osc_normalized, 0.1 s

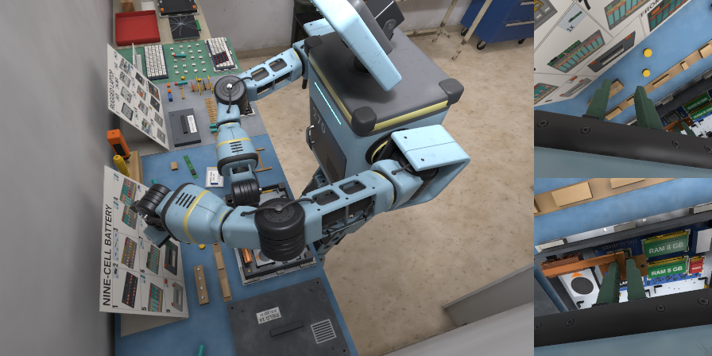R 372 112 88, 1 -1 -100, 1 -100 1, 11. L 587 131 162, 0 -2 -100, -80 -60 1, 34. Base. Camera 475 556 988, -21 -55 -81, -96 29 5

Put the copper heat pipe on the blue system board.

[-0.006, 0.010, -0.008, 0.000, 0.000, 0.000, 1.00, 0.000, 0.000, 0.000, 0.000, 0.000, 0.000, 0.38, 0.000, 0.000, 0.000]
